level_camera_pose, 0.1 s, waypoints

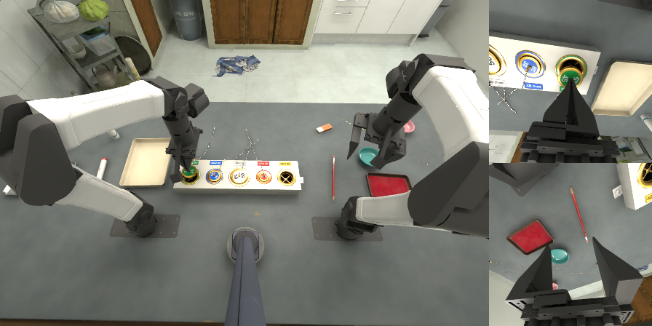R 328 485 298, -1 100 2, -93 -1 37, 75. L -172 548 307, -1 100 0, -100 -1 8, 2. Camera 629, 0 86 51, 100 0 0
R582621324499600502407499537075 L457637327499600500400499508002

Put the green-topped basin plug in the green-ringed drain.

R582621324499600502407499538075 L456637326499600501400499509000
